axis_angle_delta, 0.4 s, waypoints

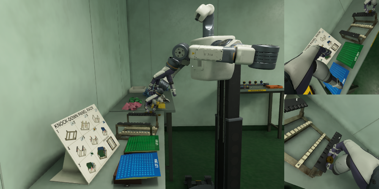R 389 -244 953, -1 1 -100, 93 -36 -1, 18, tips 15 30 124, 24 63 125, 6 63 124, -11 43 56, -22 42 51. L 476 294 1175, 0 0 -100, -64 77 0, 96, tips 15 12 123, 21 -106 124, 4 -106 125, -13 -107 122, -28 -104 102. Base. Camera 816 1234 1336, -24 -96 -16, -97 25 -5

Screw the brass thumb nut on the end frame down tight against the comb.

right position: 0.1 0.0 0.0; rotation: -0.02 0.00 -1.00 31.0; gripper: 0.3; thumb: 0.2 2.3 -0.8; index: -0.2 -1.0 -0.4; middle: 0.0 -0.9 -0.4; ring: 0.0 0.0 0.0; little: 0.0 0.0 0.0
left position: 0.1 0.0 0.0
base: 0.0 0.0 0.0
